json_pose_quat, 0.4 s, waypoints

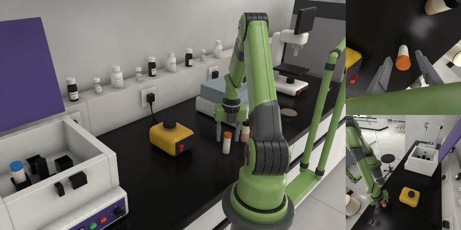R 300 -281 58, 0 0 -100, -68 -73 0, 58. Camera -243 508 654, 65 -60 -47, -68 -73 0
{"arm": {"position": [0.300, -0.281, 0.058], "rotation": [0.002, -0.930, 0.368, 0.001], "gripper": 0.058}}

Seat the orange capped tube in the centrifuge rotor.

{"arm": {"position": [0.300, -0.281, 0.059], "rotation": [0.000, -0.930, 0.366, 0.001], "gripper": 0.024}}
